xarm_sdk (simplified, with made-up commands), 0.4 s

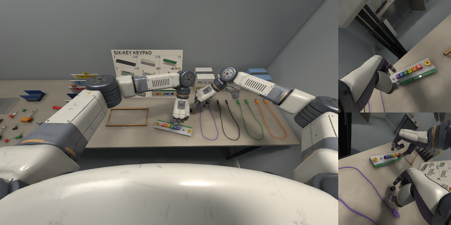R 500 -184 82, -1 0 -100, -26 97 0, 19, tips 15 23 124, 15 70 125, 6 44 74, -10 40 66, -22 39 59. L 408 -41 92, 0 0 -100, 99 -13 0, 18, tips 15 -25 124, 14 -73 126, 7 -44 74, -10 -40 66, -22 -39 59. Base. Head 0 58. Camera 119 0 629, 53 0 -85, 0 -100 0
right.set_servo_cartesian([500.3, -184.2, 81.5, 179.9, -0.4, -165.0])
right.set_gripper_position(168)
right.move_thumb(15.3, 23.0, 124.1)
right.move_index(15.1, 70.4, 125.2)
right.move_middle(6.2, 43.6, 74.0)
right.move_ring(-9.8, 40.4, 65.9)
right.move_little(-21.5, 39.1, 59.2)
left.set_servo_cartesian([407.9, -40.8, 92.4, 179.8, -0.1, 82.7])
left.set_gripper_position(161)
left.move_thumb(14.7, -25.1, 124.3)
left.move_index(14.2, -72.9, 126.5)
left.move_middle(6.5, -43.7, 74.5)
left.move_ring(-10.0, -39.9, 65.9)
left.move_little(-21.7, -39.3, 59.2)
base.move(0.0, 0.0, 0.0)
head.move(0.0, 58.0)

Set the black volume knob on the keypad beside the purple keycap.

right.set_servo_cartesian([534.9, -135.9, 54.5, 180.0, -0.1, -165.0])
right.set_gripper_position(169)
right.move_thumb(15.4, 22.9, 124.1)
right.move_index(15.0, 70.5, 125.2)
right.move_middle(6.0, 43.7, 73.7)
right.move_ring(-9.9, 40.4, 66.0)
right.move_little(-20.8, 39.3, 58.3)
left.set_servo_cartesian([418.3, 22.3, 150.1, 179.7, -0.1, 98.2])
left.set_gripper_position(144)
left.move_thumb(14.8, -25.2, 124.3)
left.move_index(14.7, -68.8, 125.8)
left.move_middle(5.7, -43.6, 74.6)
left.move_ring(-10.0, -39.9, 66.0)
left.move_little(-21.0, -38.8, 59.4)
base.move(0.1, -0.1, 0.0)
head.move(0.1, 58.0)
